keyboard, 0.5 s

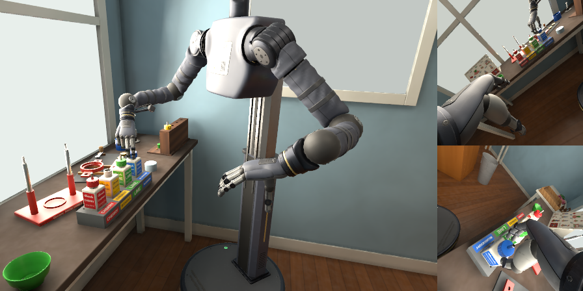R -348 430 1092, 0 100 0, 19 0 -98, 46, tips 13 16 124, 24 77 125, 6 77 125, -10 40 59, -22 40 53. L 81 347 602, -25 97 8, 92 26 -29, 96, tips 15 12 123, 21 -106 124, 4 -106 125, -13 -107 122, -28 -104 102. Base. Camera 1362, 1 33 94, 100 -4 0

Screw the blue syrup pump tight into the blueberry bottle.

R> f1 w1 q4 x2 thumb 1 4 0 index 0 -3 0 middle 0 -4 0 ring 0 0 3 little -1 0 3
